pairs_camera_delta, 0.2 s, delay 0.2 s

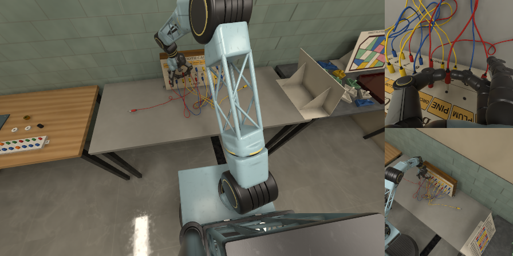R -59 -356 945, 29 37 88, -93 34 16, 7, tips 0 -18 157, 30 95 176, 0 12 160, -30 94 176. Base. Camera 781, 0 -53 -85

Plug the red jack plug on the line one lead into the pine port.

position x=-2 y=-8 z=+6 rotation rx=+0.0 ry=+0.0 rz=+0.0 grip=-7 thumb thumb_x=+0 thumb_y=+11 thumb_z=-6 index index_x=+0 index_y=+0 index_z=+0 middle middle_x=+0 middle_y=-20 middle_z=-12 | base forward=+0 left=+0 turn_left=+0.0
